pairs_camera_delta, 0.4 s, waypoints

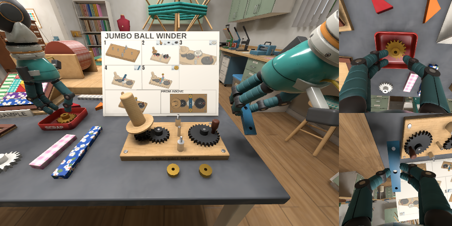R 173 -13 274, -9 40 91, -100 -6 -8, 17, tips 0 -18 146, 12 16 146, -12 16 146. L -352 -17 390, -1 83 55, 100 0 2, 31, tips 0 25 146, 12 -23 147, -12 -23 147. Base. Head 0 32. Camera 251, 0 -85 -53

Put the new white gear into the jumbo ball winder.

R: position x=+0 y=+0 z=+0 grip=-15 thumb thumb_x=+0 thumb_y=+13 thumb_z=-4 index index_x=+0 index_y=-12 index_z=-5 middle middle_x=+0 middle_y=-8 middle_z=-3 | L: position x=-14 y=+31 z=-62 rotation rx=+11.8 ry=-1.9 rz=+3.0 grip=+1 thumb thumb_x=+0 thumb_y=-1 thumb_z=+0 index index_x=+0 index_y=+0 index_z=+0 middle middle_x=+0 middle_y=+0 middle_z=+0 | base forward=+0 left=+0 turn_left=+0.0
